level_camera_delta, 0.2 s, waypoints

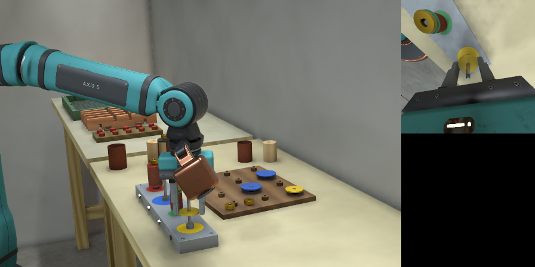R -48 445 1150, 0 100 0, 100 0 -4, 43. Camera 517, -1 24 97, 100 5 0

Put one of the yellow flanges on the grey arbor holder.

R499524500500500500490
